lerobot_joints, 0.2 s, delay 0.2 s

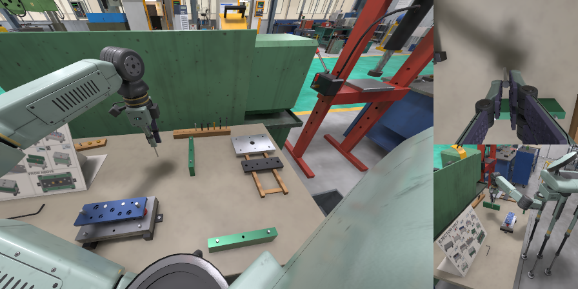R joints -46 113 73 103 64 99 -125, 670 -85 168, 2 -1 -100, 89 -46 2, 8. Torso joints 618. Base. Camera 224 -48 504, 61 -42 -67, -57 -82 0
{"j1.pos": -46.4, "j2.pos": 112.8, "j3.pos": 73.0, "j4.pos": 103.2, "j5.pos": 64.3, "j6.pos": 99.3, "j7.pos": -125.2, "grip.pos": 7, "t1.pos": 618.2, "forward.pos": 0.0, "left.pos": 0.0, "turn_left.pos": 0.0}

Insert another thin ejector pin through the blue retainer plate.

{"j1.pos": -63.1, "j2.pos": 111.3, "j3.pos": 64.7, "j4.pos": 113.5, "j5.pos": 59.8, "j6.pos": 102.2, "j7.pos": -121.8, "grip.pos": 5, "t1.pos": 618.8, "forward.pos": -0.1, "left.pos": 0.3, "turn_left.pos": 0.0}
